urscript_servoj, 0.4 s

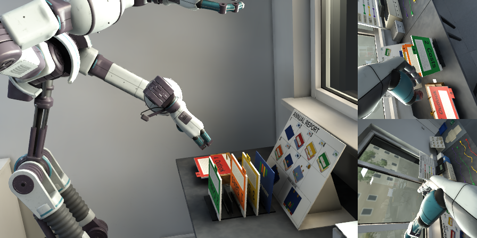R joints 33 102 10 133 -133 66 1, 626 -440 737, 95 30 -1, 27 -87 -41, 119, tips 21 -14 152, 30 130 154, 6 130 155. L joints 72 4 -76 111 16 -112 8, 546 -171 215, 36 60 -72, -57 74 34, 22, tips 21 -37 153, 33 -79 154, 9 -79 154. Torso joints 516. Base. Camera 396 -1630 740, 5 96 -28, 99 -9 -10
servoj([0.5732, 1.7738, 0.1770, 2.3205, -2.3220, 1.1550, 0.0201]) # right
rq_move(0) # right
set_thumb([0.021, -0.014, 0.152]) # right
set_index([0.030, 0.130, 0.154]) # right
set_middle([0.006, 0.130, 0.155]) # right
servoj([1.2489, 0.0677, -1.3345, 1.9365, 0.2768, -1.9500, 0.1479]) # left
rq_move(208) # left
set_thumb([0.021, -0.037, 0.153]) # left
set_index([0.033, -0.079, 0.154]) # left
set_middle([0.009, -0.079, 0.154]) # left
set_torso([0.516])
set_base([0.000, 0.000, 0.0000])

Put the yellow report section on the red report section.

servoj([1.2116, -0.0165, -1.1580, 1.7859, 0.1808, -1.8887, 0.4115]) # left
rq_move(209) # left
set_index([0.034, -0.078, 0.154]) # left
set_middle([0.010, -0.080, 0.154]) # left
